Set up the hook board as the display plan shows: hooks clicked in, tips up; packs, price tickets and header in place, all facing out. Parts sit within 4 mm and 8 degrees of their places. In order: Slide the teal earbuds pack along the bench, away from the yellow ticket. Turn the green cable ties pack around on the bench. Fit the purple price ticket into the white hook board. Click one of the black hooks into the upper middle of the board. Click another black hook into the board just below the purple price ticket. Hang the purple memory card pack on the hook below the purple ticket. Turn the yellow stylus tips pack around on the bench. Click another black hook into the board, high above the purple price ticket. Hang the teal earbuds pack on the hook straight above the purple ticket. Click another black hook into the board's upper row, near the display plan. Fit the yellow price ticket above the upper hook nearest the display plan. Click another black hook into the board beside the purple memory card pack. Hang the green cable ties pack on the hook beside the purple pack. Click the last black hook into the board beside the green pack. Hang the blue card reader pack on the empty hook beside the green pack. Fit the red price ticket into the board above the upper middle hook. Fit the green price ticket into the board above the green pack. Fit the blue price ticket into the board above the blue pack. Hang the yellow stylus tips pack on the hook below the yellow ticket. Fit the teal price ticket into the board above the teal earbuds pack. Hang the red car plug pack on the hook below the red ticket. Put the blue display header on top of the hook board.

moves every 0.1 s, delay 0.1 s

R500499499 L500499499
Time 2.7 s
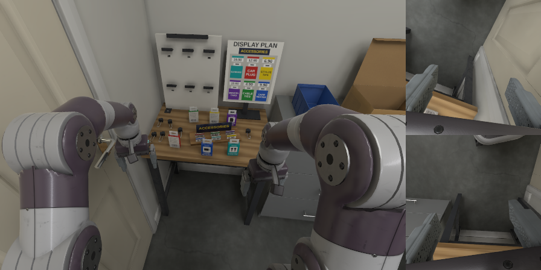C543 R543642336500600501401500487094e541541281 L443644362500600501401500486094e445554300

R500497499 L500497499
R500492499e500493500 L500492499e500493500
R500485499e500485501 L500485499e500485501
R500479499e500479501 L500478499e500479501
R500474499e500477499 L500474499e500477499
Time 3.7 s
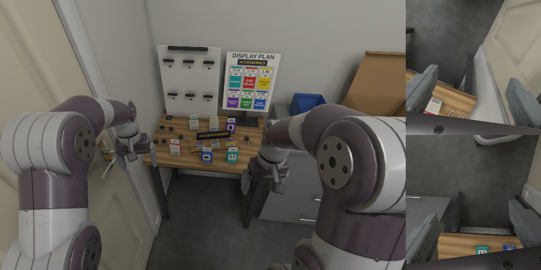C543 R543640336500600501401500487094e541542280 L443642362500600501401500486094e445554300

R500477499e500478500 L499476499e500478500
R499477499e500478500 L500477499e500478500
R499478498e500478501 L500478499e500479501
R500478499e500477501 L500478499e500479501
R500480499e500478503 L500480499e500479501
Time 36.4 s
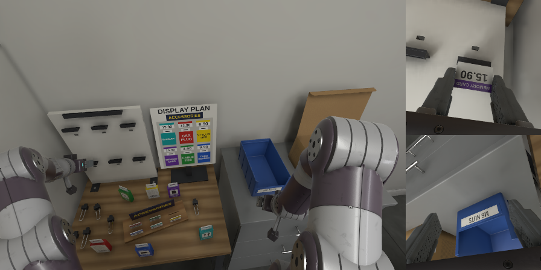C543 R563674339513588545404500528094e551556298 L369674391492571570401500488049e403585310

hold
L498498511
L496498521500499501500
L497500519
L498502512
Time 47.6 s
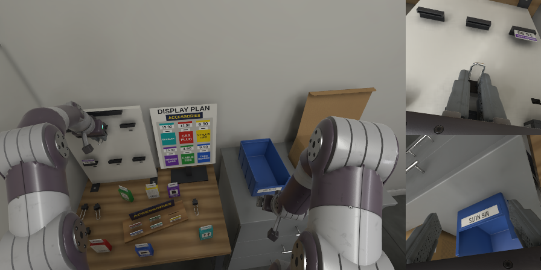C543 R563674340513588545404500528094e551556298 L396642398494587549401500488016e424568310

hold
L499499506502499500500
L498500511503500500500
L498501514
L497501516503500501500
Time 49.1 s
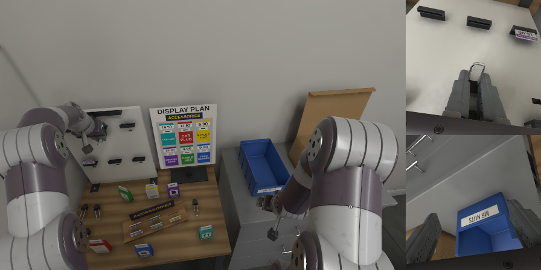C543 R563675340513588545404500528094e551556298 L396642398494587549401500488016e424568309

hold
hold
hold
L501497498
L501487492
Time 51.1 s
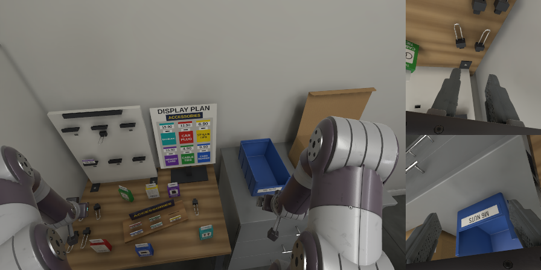C543 R563674340513588545404500528094e551556298 L377690343468581549406478476036e409574301

L494554464500506487500
L495551465499506487500
L496539472499505490500
L497527479499503492500
L499513489
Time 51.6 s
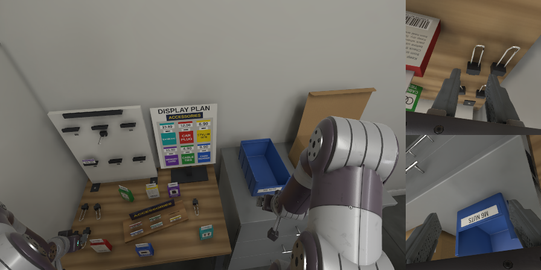C543 R563674340513588545404500528094e551556299 L374716327491586550401498486036e388596293

L501504496499501499500
hold
hold
hold
L500499499
L499503503500499500500
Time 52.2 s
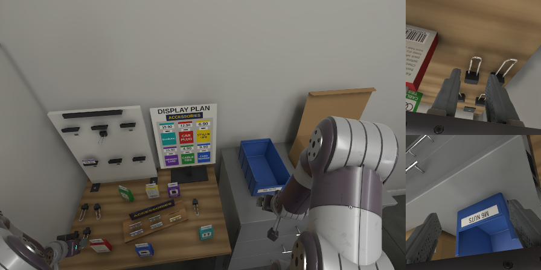C543 R563674340513588545404500528094e551556299 L374718325494587550401500487036e385600291

L498512510
L497518514500499500500
L497518515
L498515513
L499510509
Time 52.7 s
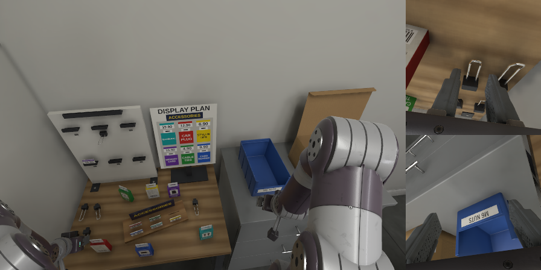C543 R563674340513588545404500528094e551556299 L372725330493587549401500486036e385607295

L500505505
hold
hold
L501499499500500500464
hold
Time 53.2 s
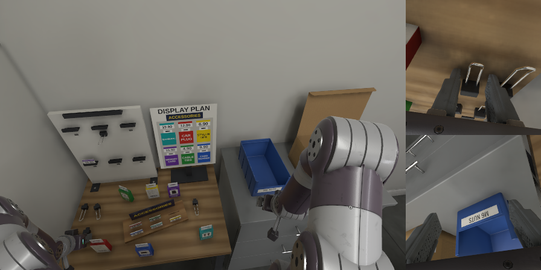C543 R563674340513588545404500528094e551556299 L372728333493587549401500486036e386610297

hold
hold
hold
hold
L500486503
L499474509499500500500
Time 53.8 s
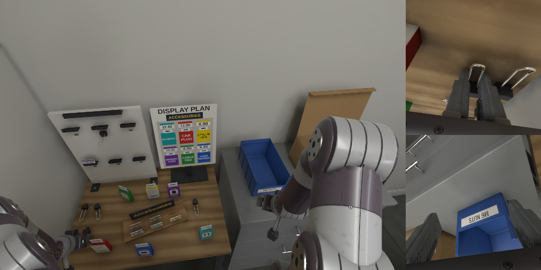C543 R563674340513588545404500528094e551556299 L372728333493587549401500486016e386610297

L497465523498500498500
L496465538497500497500
L494467549
L492471555500501500500
L494475557502501501500
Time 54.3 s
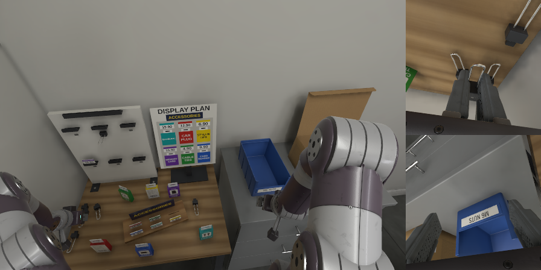C543 R563674340513588545404500528094e551556299 L370711351496589546401502486016e391597304

L498476557
L502476557503500502500
L504478554503500502500
L505483544
L504488531501500501500
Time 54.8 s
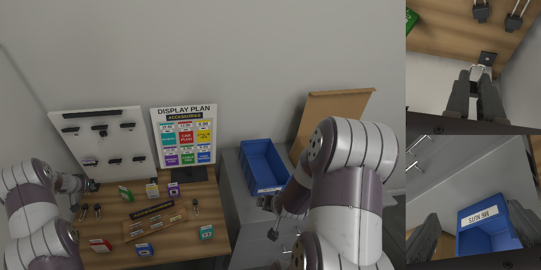C543 R563674339513588545404500528094e551556298 L370699380494587549401500487016e400597313

L502493516
L502497504501500500500
L501499499
hold
L500498500
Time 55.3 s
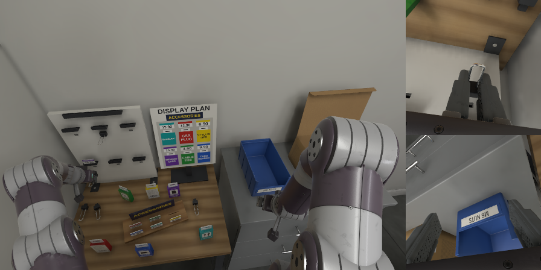C543 R563674339513588545404500528094e551556298 L371697386493586550401500487016e403599316

L497495505
L494493510
L494493511
L497495510
L499497509
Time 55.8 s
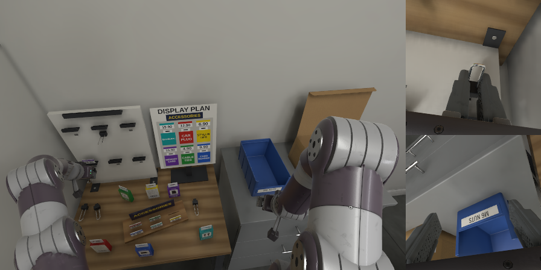C543 R563674339513588545404500528094e551556298 L369695390494586550401500487016e403601316

L500498508
L500499508
L499498508
L498499507
hold
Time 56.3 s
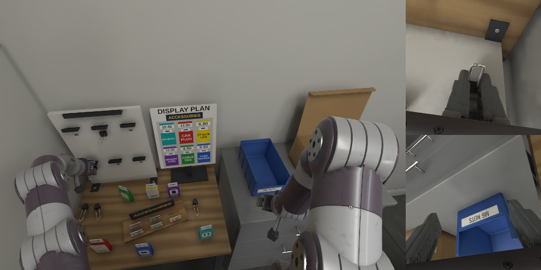C543 R563674340513588545404500528094e551556298 L368695395494586550401500488016e403606318

hold
L499499506501500501500
L498500511502500501500
L498500514503500501500
L497501516504500501500
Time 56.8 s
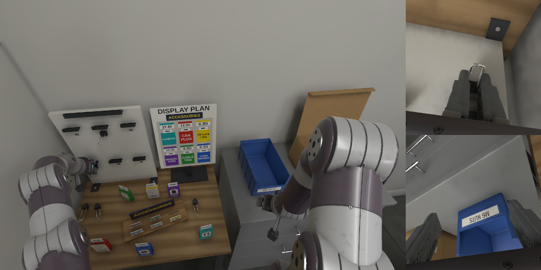C542 R562674340513588546404500528094e550556300 L368695397494587550401500488016e403608320

hold
hold
L496501515
L496501514
L497500506502500501500
L499499498501500501500
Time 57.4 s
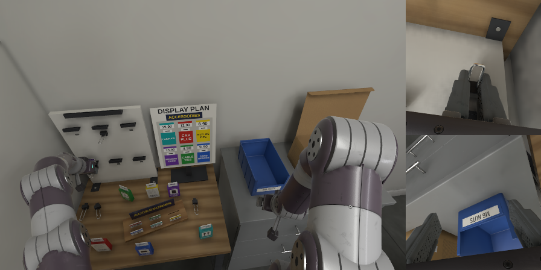C542 R562674341513588546404500528094e550556301 L368695398494586550401500488016e403610321

L500499496
hold
L500499498500500500500
hold
hold
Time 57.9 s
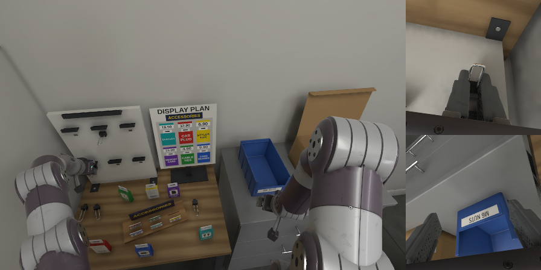C543 R563674339513588545404500528094e551556298 L368695395494586550401500488016e403606318

L500499497500500500520
hold
hold
hold
L501497498
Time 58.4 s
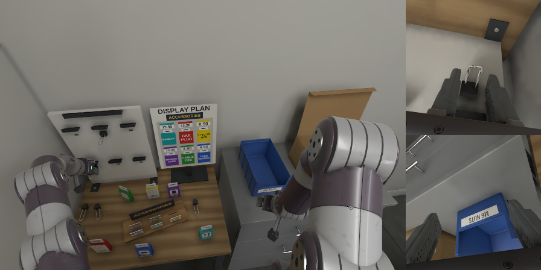C543 R563674339513588545404500528094e551556298 L368695395494586550401500488036e403606318

L502488493
L505479486500500500538
L514477477
L524482470501500500500
L531489468
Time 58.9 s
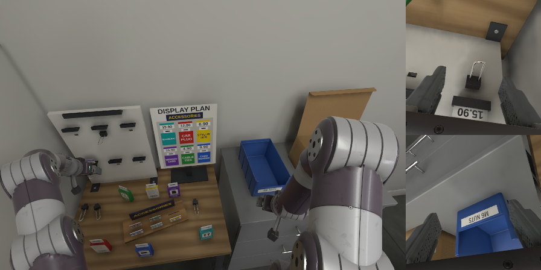C543 R563674339513588545404500528094e551556298 L372688388494586550401500488074e404595315

L534496468
L535500472
L534502477
L536503481e517487501
L540503485499500500500e520489504
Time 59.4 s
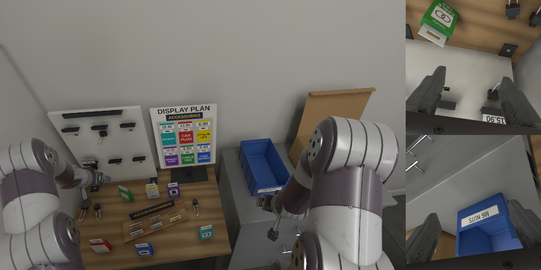C543 R563674340513588545404500528094e551556298 L388687375494586551401500487074e411580312

L545504489499499500500e524492506
L550505494499499500500e530495509
L555505497499499500500
L559506499499498500500
L562508501499498500500
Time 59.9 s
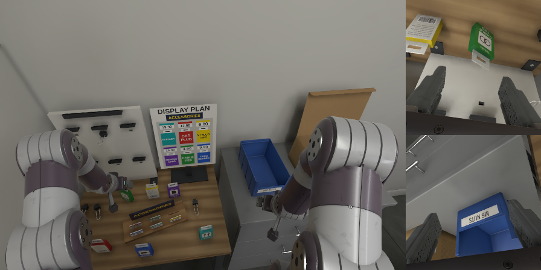C543 R563675340513588545404500528094e551556299 L414689372492587550401500486074e425576315

L562509503
L561511505499499499500
L560512508500498499500
L559512510
L556512510501499500500
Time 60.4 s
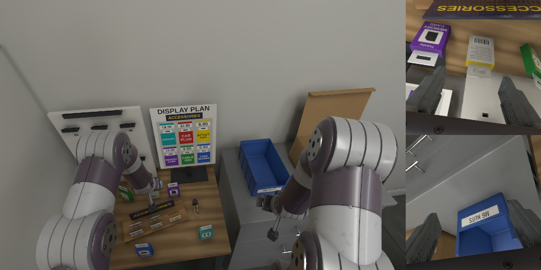C543 R563675339513588545404500528094e551556299 L446696374491587548402500482074e448580321

L544511508501499500500
L531508506
L516503504
hold
hold
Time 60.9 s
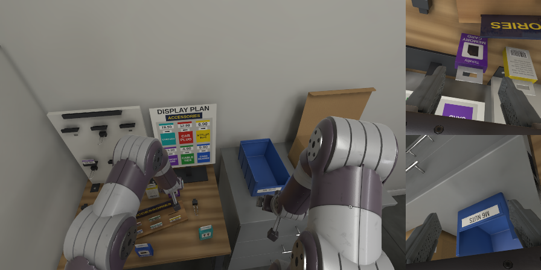C543 R562675339513588545404500528094e550556298 L463700378490587549402499481074e463586323

L499499499
L500501500
L500509505
L500518511
L499523514
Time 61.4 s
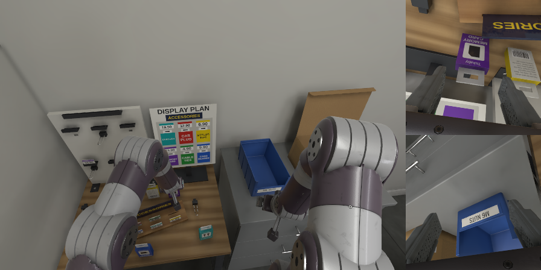C543 R562675340513588545404500528094e550556299 L464703379491587549402500482074e463588324

L498523513501500500497
L498519510
L498514507501500499497
L498508505
L499504503500500500497
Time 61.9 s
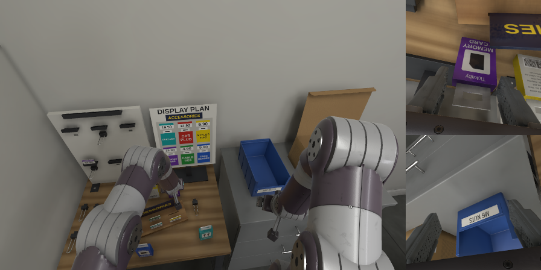C543 R563675339513588545404500528094e550556298 L463713385491587549402500481068e463600327

L500501501
L500500499500500500497
hold
L499499499500500500497
hold
